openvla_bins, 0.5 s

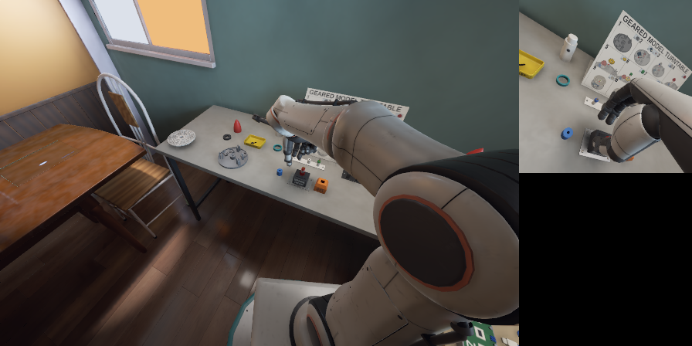R 138 -62 761, 1 68 73, 62 -58 53, 36, tips 21 38 177, 33 95 178, 9 95 178, -14 57 93, -31 56 84. Camera 635, 0 -68 -73

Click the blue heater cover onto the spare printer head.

99 135 154 127 102 99 68 128 128 128 128 128 128 128 128 128 128 128 128 128 128 128
